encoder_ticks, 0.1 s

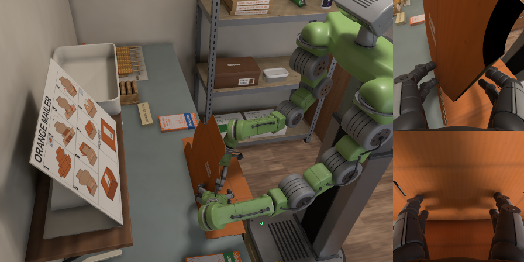R joints -23 -35 76 66 26 -106 -34, 482 -65 801, 34 0 -94, 2 100 0, 126, tips 18 -75 146, 18 75 147, -18 73 147, -18 -73 147. L joints 9 14 38 46 127 -162 56, 509 78 856, -27 -78 -56, -92 39 -9, 85, tips 18 50 147, 18 -51 146, -18 -52 147, -18 50 147. Torso joints 642. Base. Camera 785 865 1889, -18 -73 -66, -98 21 3
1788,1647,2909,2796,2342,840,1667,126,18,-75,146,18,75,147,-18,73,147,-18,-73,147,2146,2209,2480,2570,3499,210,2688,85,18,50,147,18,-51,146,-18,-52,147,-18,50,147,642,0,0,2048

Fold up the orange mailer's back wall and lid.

1770,1609,2852,2885,2267,931,1643,119,18,-73,147,18,72,148,-18,74,147,-18,-73,147,2117,2212,2569,2463,3431,163,2595,94,18,53,147,18,-55,146,-18,-53,147,-18,53,147,642,0,0,2048
